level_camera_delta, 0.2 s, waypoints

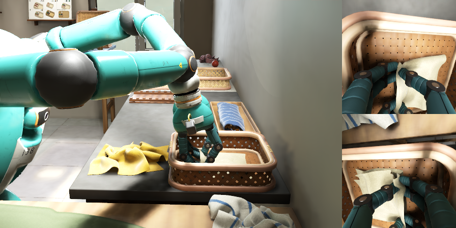R 77 358 827, 24 97 -2, -97 25 5, 0, tips 0 -6 143, 12 8 145, -12 8 145. L 77 358 916, 24 97 -2, 97 -24 -5, 0, tips 0 7 143, 12 -9 145, -12 -9 145. Base. Camera 391, 0 27 96, 100 0 0

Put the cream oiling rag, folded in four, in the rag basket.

R502500498500500506508t500491502i500506501m500506501 L502502500500500505508t500508502i500495501m500495501 B500501500
